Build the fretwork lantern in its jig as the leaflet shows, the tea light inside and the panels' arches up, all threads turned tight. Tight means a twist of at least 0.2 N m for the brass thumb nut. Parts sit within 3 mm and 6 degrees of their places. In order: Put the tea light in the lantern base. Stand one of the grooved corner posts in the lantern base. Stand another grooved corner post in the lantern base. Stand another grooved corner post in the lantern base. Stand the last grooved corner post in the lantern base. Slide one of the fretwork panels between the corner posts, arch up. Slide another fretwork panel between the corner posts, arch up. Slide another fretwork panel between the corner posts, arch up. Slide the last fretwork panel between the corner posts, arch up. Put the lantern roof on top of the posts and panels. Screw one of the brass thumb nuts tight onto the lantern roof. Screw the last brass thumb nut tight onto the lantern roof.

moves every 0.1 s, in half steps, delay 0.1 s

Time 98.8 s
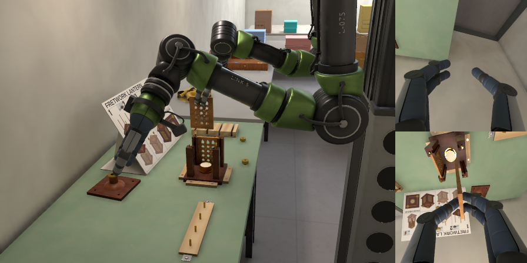C523 R499596544461592506473495404001t500490645i512508647m488508647e598567541 L457586419451587495496491400040t500529645i512472646m488472646e566567428

hold
R502508496
hold
hold
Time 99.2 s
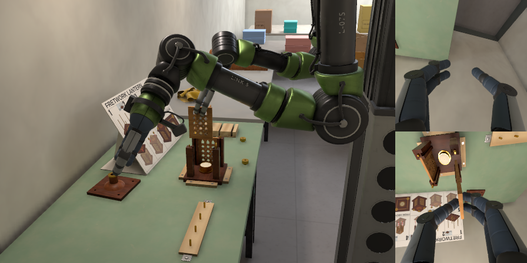C523 R498602540460592503477494403001t500490645i512508647m488508647e598566542 L457586419451587495496491400040t500529645i512472646m488472646e566567428

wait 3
R502500501
hold
hold
R505514498500498500500
R510530498500496500500
R511542496502494501500
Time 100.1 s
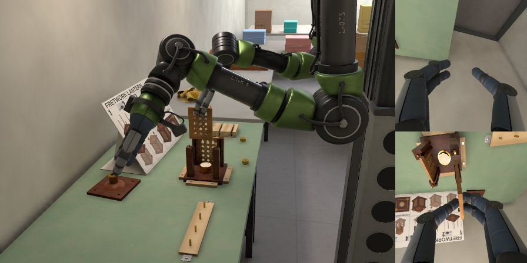C523 R498603540461592503478493403001t500490645i512508647m488508647e599566542 L457586419451587495496491400040t500529645i512472646m488472646e566567428

R510542498
R507538499
R504532500
R503522499
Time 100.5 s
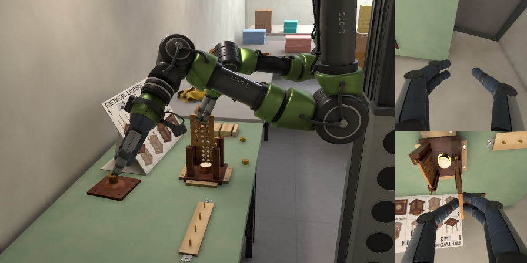C523 R500609540460592503480494402001t500490645i512508647m488508647e601566543 L457586419451587495496491400040t500529645i512472646m488472646e566567428

R503510499499500502500
hold
hold
hold
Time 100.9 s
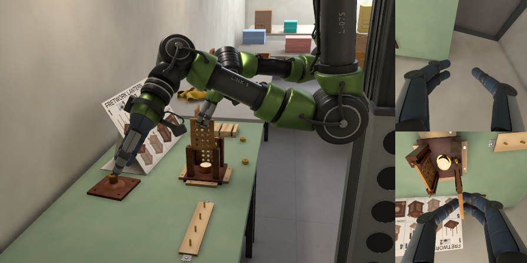C523 R500612540460592502480494402001t500490645i512508647m488508647e602565543 L457586419451587495496491400040t500529645i512472646m488472646e566567428

R502520501
R502542501
R502564501
R502572501
